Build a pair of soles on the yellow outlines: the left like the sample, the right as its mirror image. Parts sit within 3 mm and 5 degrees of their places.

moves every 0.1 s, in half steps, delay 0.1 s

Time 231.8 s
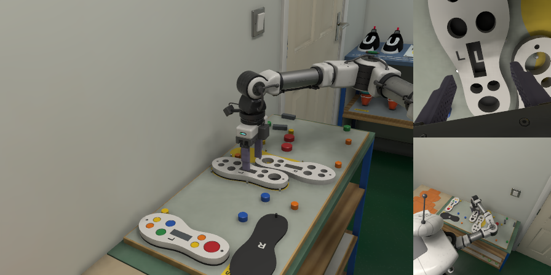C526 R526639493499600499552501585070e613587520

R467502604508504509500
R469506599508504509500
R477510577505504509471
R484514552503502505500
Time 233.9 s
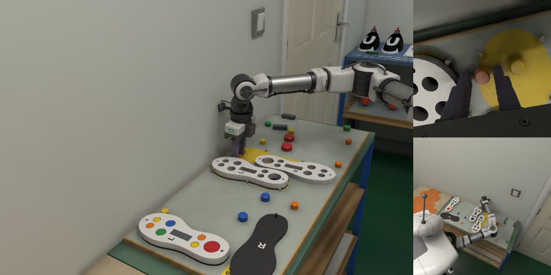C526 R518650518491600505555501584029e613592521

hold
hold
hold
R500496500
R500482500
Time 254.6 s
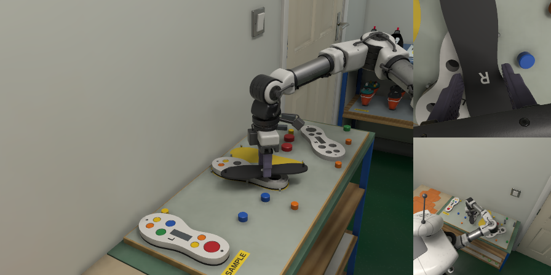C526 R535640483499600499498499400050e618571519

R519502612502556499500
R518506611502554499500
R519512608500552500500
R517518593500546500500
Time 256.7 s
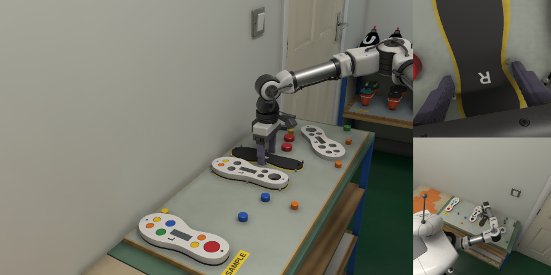C526 R541652516500600499449499414077e630577522

R500496500
R500478500
R500456500
R499446498
R499448498
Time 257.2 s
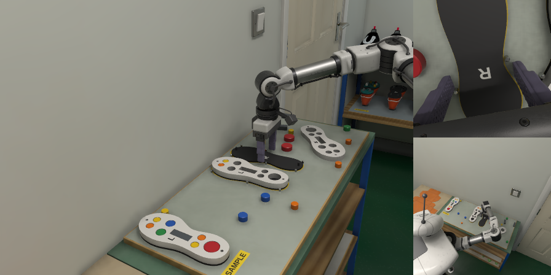C526 R541646516500600499449499414077e630573521

R500468500
R501488502
hold
hold
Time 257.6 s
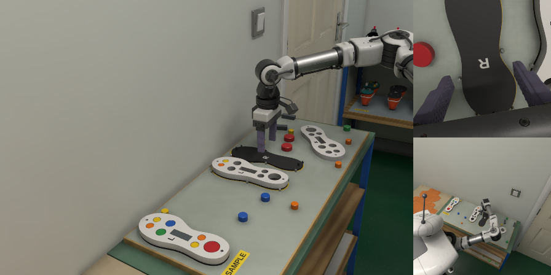C526 R541641516500600499449499414077e631571520

R510496505500506500500e513504502
R526490512500514500500
R545490524500526500500
R558494530500532500500
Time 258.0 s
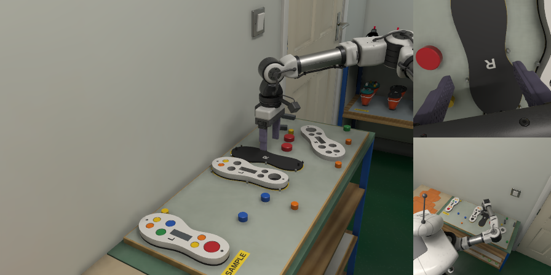C526 R546639518499600499441499420077e636570520

R565498533500536500500
R565500533500536500500
R566500535500536500500
R566500535500536500500
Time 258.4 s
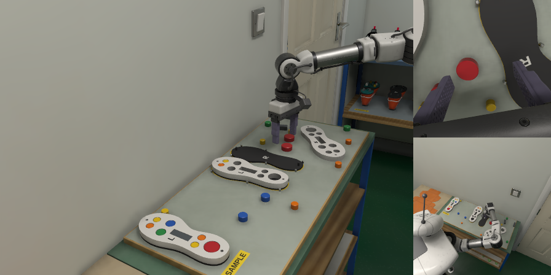C526 R559639526499600499422499437077e649568518

R566500535499538498500
R566500535499538498500
R566500535500536500500
R566502532500536500500
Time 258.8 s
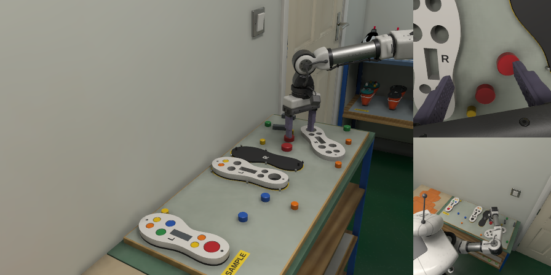C526 R573639533499600499408499461077e660567515

R565504533500536500500
R561508531500534500500
R549510527500526500500
R534510517499518498500
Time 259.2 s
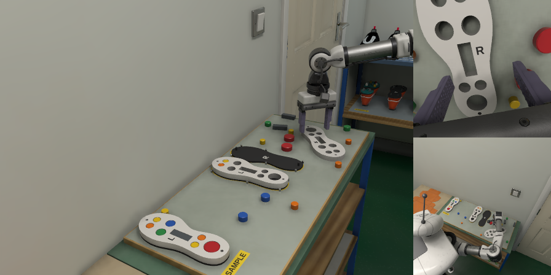C526 R585641539499600499401499483077e670566511

R517508508499510498500
hold
hold
hold
R498514501
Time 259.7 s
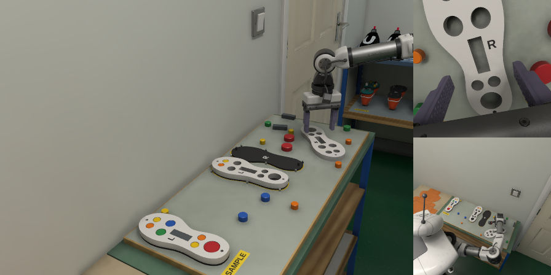C526 R587642540499600499401499488077e671566511

R499528503503500501500
R499534503
R500530500
R499526498500498500500
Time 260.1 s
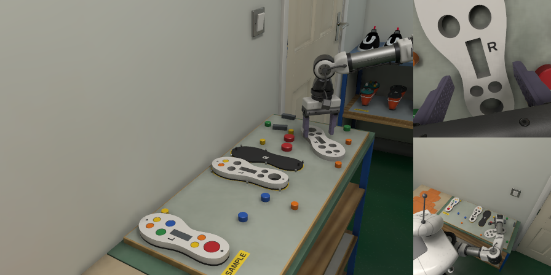C526 R587647540499600500401499488077e671569512

R500522500500498500478
R500514500
hold
hold
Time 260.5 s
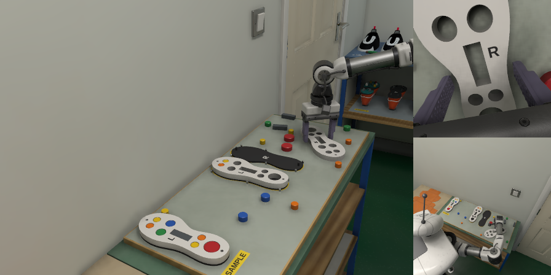C526 R587651540499600500401499487077e670570513

hold
hold
R500496500
R500478500500500500492
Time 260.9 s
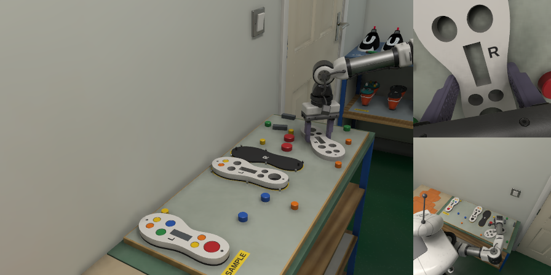C526 R587650540499600500401499487062e670570512

R500458500
R499444498500496500500
R495442496500488500500
R485460490499464498500
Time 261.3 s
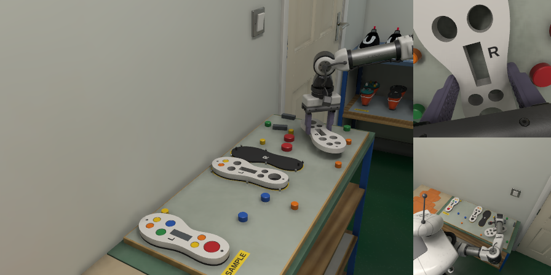C526 R586640540499600500401499483061e671566511

R478482487499440498500
R472496484499428498500
R471500483500426500500
R471500483500424500500
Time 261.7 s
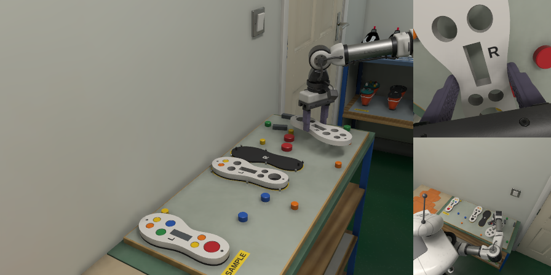C526 R581638537500600500420500440061e667567513

R472500482500424500500
R471500483500426500500
R472500482500426500500
R472500482500424500500
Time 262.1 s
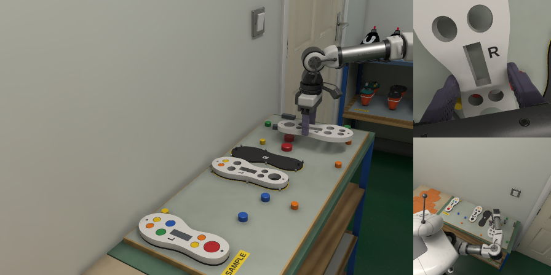C526 R575638533500600500462500407061e663570515

R471500483500424500500
R471500483500424500500
R471500483500424500500e477520512
R472500482500424500500e477522512
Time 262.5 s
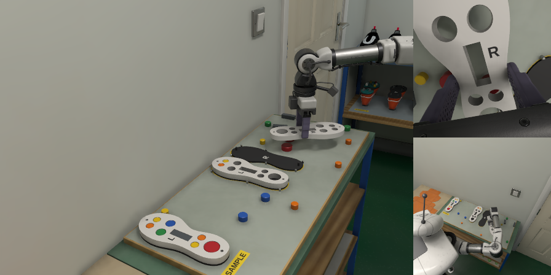C526 R569638530499600500516500401061e659574518

R471500483500426500500
R472500482500426500500
R472498482500424500500
R471498483500424500500
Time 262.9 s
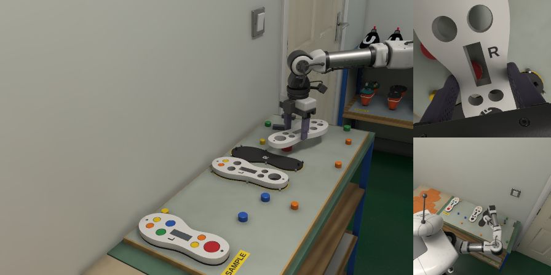C526 R564638526499600500565500424061e654577520

R471500483500424500500
R472500484502424499500
R474500483502424499500
R472500482500426500500
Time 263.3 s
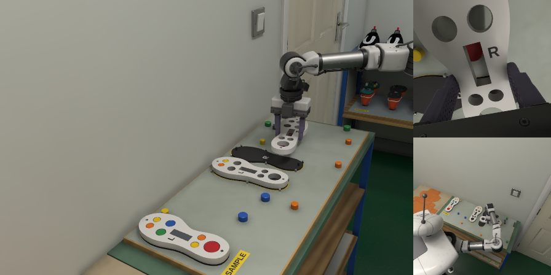C526 R558638522500600500595500469061e648579521

R470502481500426500500
R471506483500424500500
R472508482499424498500
R474510483499424498500
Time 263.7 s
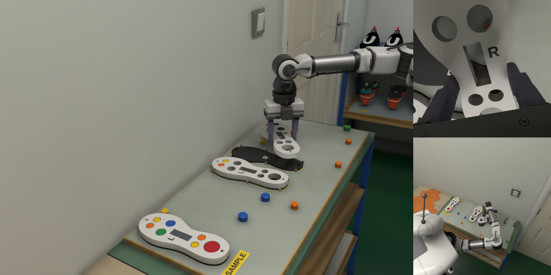C526 R552639519500600499597501523061e642581522

R471512483500424500500
R471512483500426500500
R474512483500430500500
R480510486500442500500
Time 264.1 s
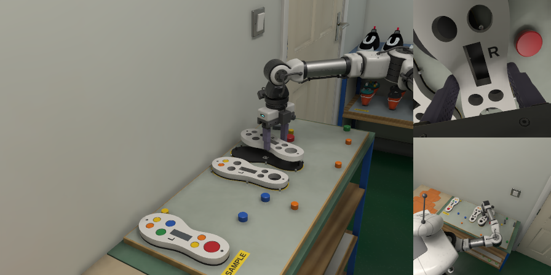C526 R546642515500600499573501569061e636584523

R485506490500458500500
R492502495500478500500
hold
hold
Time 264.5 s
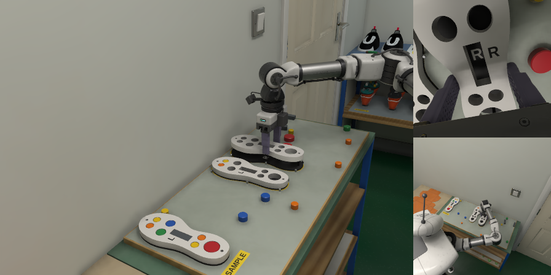C526 R544643514500600499558501582061e634585523

R500500500
hold
R500504500
R500510500
R500512500
R500512500
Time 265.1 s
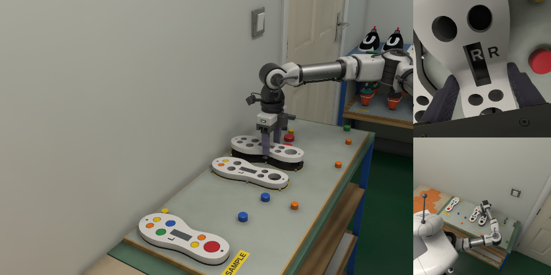C526 R544644514500600499558501582061e634586523

R500510500
R500512500
R500512500
R500512500500498500500
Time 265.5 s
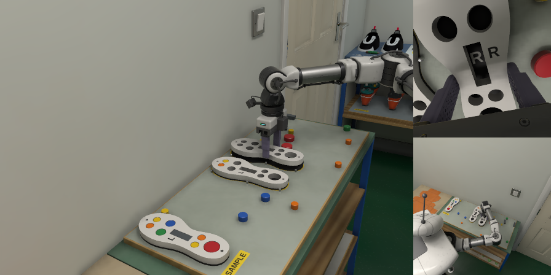C526 R544647514500600499558501581061e634587523

R500510500
R500510500500500500500
R500510500
hold
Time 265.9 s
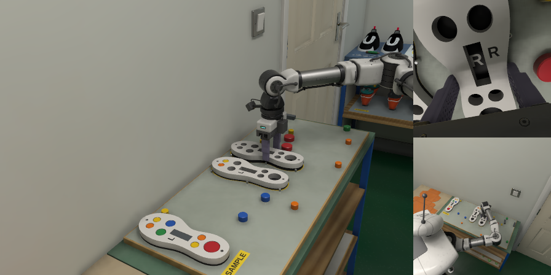C526 R544649514500600499558501582061e634588523

R500502500
hold
hold
R500502500500500500510
R500502500500500500509
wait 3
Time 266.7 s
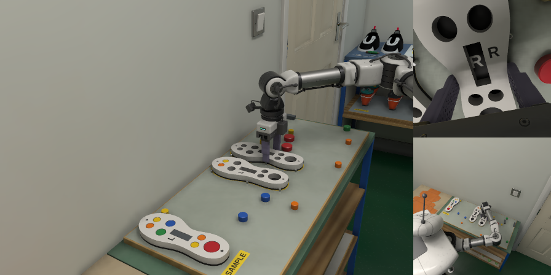C526 R544649514501600499558501582066e634588523

hold
R500494500
R500478500
R501462502
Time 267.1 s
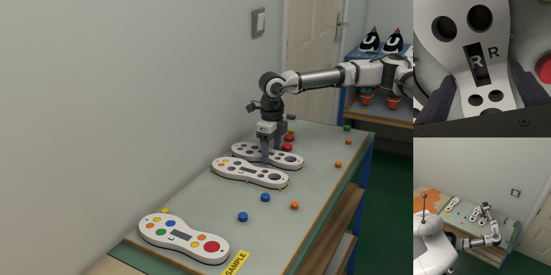C526 R544649514501600499558501582070e634587523

R505452509
R513452522500502500482
R530470550500504500500
R546490575500506500500
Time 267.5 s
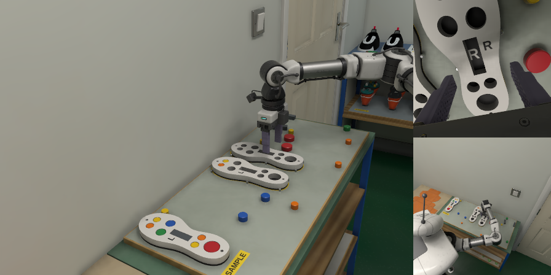C526 R546640517500600499558501581070e637583523

R556500588500508500500e555510497
R556502588500508500500
R555502586500508500500
R549506580500506500500
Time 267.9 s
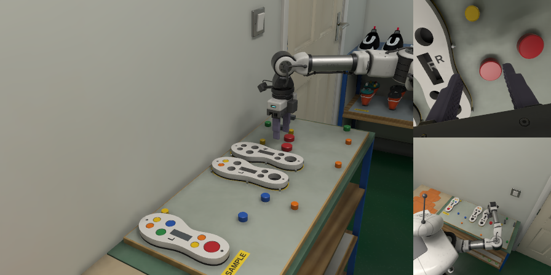C526 R557639535500600499562501578052e647585522

R537512562500506500500
R524514539
R511508519
hold
